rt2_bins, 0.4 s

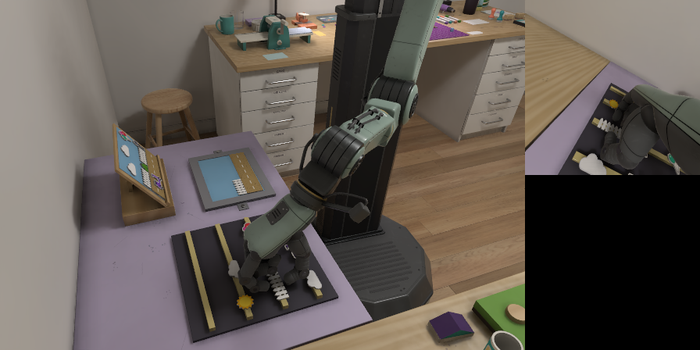R 517 -505 9, 17 1 -99, 5 -100 0, 14, tips 22 33 129, 23 79 131, 8 53 90, -14 48 80. Base. Camera 940 -638 577, -78 20 -59, 25 97 -1

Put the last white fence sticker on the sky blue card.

0 128 128 127 128 128 128 225 128 128 128 128 128 128 128 128 128 128 128 128 128 128 128
